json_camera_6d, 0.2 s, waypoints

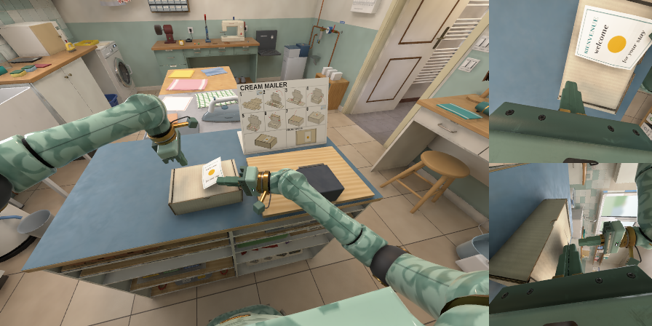R -73 57 517, -96 0 28, -23 -54 -81, 0. L -208 -4 560, 11 57 82, 24 78 -58, 0. Base. Head -12 46. Camera 524, 0 -70 -72
{"right": {"position": [-0.073, 0.057, 0.517], "rotation": [-0.150, 0.843, -0.516, -0.234, -0.538, -0.810], "gripper": 0.000}, "left": {"position": [-0.208, -0.004, 0.560], "rotation": [0.965, -0.257, 0.050, 0.238, 0.782, -0.576], "gripper": 0.000}, "base": [0.000, 0.000, 0.000], "head": [-0.201, 0.798]}

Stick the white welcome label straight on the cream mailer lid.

{"right": {"position": [-0.076, 0.059, 0.518], "rotation": [-0.163, 0.844, -0.511, -0.235, -0.536, -0.811], "gripper": 0.001}, "left": {"position": [-0.208, -0.005, 0.561], "rotation": [0.966, -0.254, 0.053, 0.238, 0.786, -0.570], "gripper": 0.001}, "base": [0.000, 0.000, 0.000], "head": [-0.200, 0.798]}
